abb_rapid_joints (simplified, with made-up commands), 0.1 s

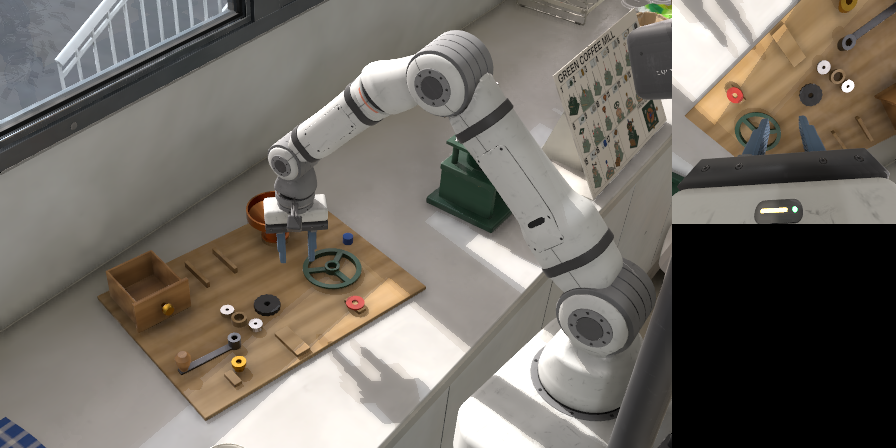R joints -8 41 98 -1 42 49, 615 78 130, -1 -1 -100, 65 76 -1, 42. Torso joints 536. Base. Camera -281 953 1233, 52 -57 -64, -73 -69 2
MoveAbsJ [-8.2,40.6,98.0,-0.9,42.0,49.3], v10, fine, tool0;
g_MoveTo 41.6;
Set_torso [536.2];
Set_base [0.0,0.0,0.0];

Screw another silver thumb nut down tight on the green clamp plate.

MoveAbsJ [-12.9,43.2,96.2,-0.3,40.7,40.5], v300, fine, tool0;
Set_base [-0.2,0.0,0.0];
